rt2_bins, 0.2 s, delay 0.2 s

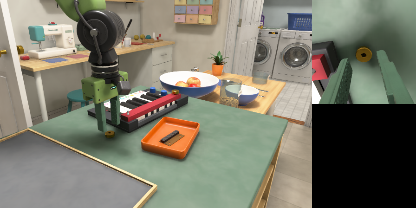R 752 -17 871, 0 0 -100, -51 -86 0, 38. Camera 910 -560 1158, -6 93 -37, 100 7 1

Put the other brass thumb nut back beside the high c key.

0 129 128 124 126 128 128 170
